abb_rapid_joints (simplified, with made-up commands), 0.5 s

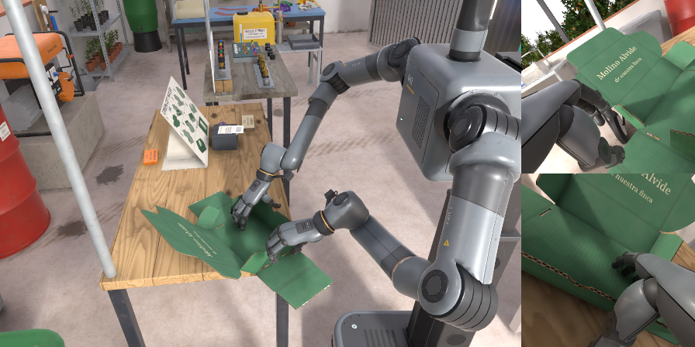R joints 44 56 -85 98 42 -28 39, 518 -143 817, -15 2 -99, 81 57 -11, 96, tips 17 -31 112, 31 123 112, 6 125 114, -20 124 110. L joints 21 56 -78 124 -24 -74 112, 441 110 916, 29 -11 -95, -94 -22 -26, 42, tips 17 -18 123, 26 -76 125, 6 -76 125, -15 -76 121. Torso joints 773. Base. Camera 451 849 1655, 5 -83 -55, -100 -4 -3
T_ROB_R: MoveAbsJ [43.7,56.3,-84.6,97.7,42.4,-27.5,39.4], v10, fine, tool0;
T_ROB_R: g_MoveTo 96.0;
T_ROB_R: Set_thumb [16.9,-30.6,111.9];
T_ROB_R: Set_index [31.0,122.8,112.3];
T_ROB_R: Set_middle [5.6,124.7,113.5];
T_ROB_R: Set_ring [-19.7,123.6,110.2];
T_ROB_L: MoveAbsJ [21.4,55.8,-78.3,123.6,-23.6,-73.6,111.6], v10, fine, tool0;
T_ROB_L: g_MoveTo 41.6;
T_ROB_L: Set_thumb [17.0,-17.9,123.3];
T_ROB_L: Set_index [26.2,-76.0,124.7];
T_ROB_L: Set_middle [5.6,-75.9,124.6];
T_ROB_L: Set_ring [-15.2,-76.0,121.1];
Set_torso [772.5];
Set_base [0.0,0.0,0.0];

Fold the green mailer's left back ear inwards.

T_ROB_R: MoveAbsJ [45.0,55.6,-86.3,96.8,45.7,-28.6,38.0], v20, fine, tool0;
T_ROB_R: Set_thumb [17.2,-30.5,111.9];
T_ROB_R: Set_index [31.0,122.9,112.3];
T_ROB_R: Set_middle [5.6,112.2,118.9];
T_ROB_R: Set_ring [-20.1,123.5,110.2];
T_ROB_L: MoveAbsJ [27.9,46.9,-75.5,107.3,-14.5,-72.4,110.0], v200, fine, tool0;
T_ROB_L: g_MoveTo 41.2;
T_ROB_L: Set_thumb [17.1,-17.8,123.3];
T_ROB_L: Set_index [26.2,-75.5,124.7];
T_ROB_L: Set_middle [5.6,-76.0,124.6];
T_ROB_L: Set_ring [-15.3,-75.8,121.1];
